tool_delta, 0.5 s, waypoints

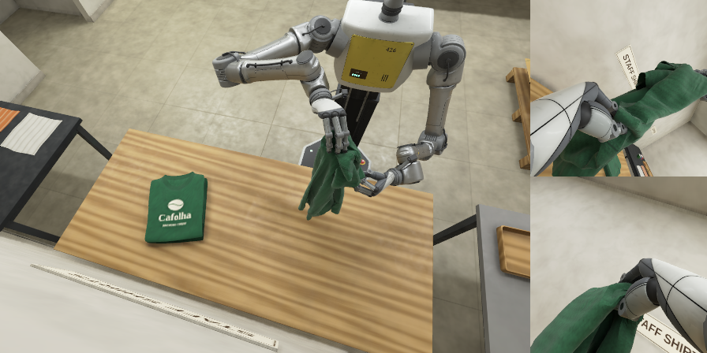R 165 614 397, 11 52 -84, 7 -85 -52, 2, tips 18 47 132, 27 65 137, 8 65 138, -12 54 132. L 258 835 423, -92 -15 36, 35 4 93, 0, tips 17 -43 135, 27 -54 136, 6 -54 136, -11 -51 132. Base. Camera 1220, -5 89 46, 100 6 0

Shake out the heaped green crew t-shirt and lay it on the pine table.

R493503493504497502498t504533481i494472487m497481491r500499500 L554500456500478507500t506457476i491524487m498514492r500499500 B500500500
